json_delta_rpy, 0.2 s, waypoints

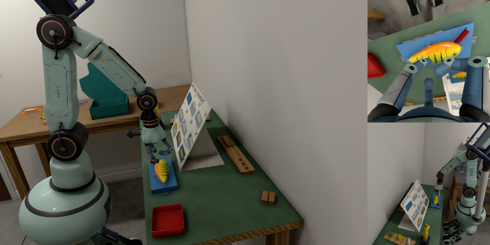R 270 -29 92, 0 0 -100, 74 67 0, 9, tips 0 0 147, 16 10 108, -16 9 108. Base. Camera 238 -938 625, 15 91 -40, 97 -21 -10

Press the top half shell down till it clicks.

{"arm": {"position": {"x": -1.8, "y": -25.7, "z": -6.9}, "rotation": {"roll": 0.0, "pitch": 0.0, "yaw": -18.4}, "grip": 0.07, "thumb": {"thumb_x": 0.0, "thumb_y": -0.1, "thumb_z": 0.2}, "index": {"index_x": 0.1, "index_y": 0.0, "index_z": -0.4}, "middle": {"middle_x": 0.5, "middle_y": -0.3, "middle_z": 0.4}}}
